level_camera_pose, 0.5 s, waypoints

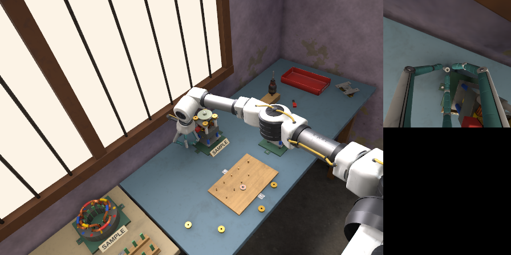R -174 959 933, -16 94 30, 84 -4 55, 29, tips 0 -20 200, 18 11 200, -18 10 199. Base. Camera 1004, -10 68 73, 99 15 0
R456740483484594530584496555029t500500500i500500500m500500500 B500500500

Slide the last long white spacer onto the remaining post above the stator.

R456741484484594530584496555024t500502501i498499501m502499501
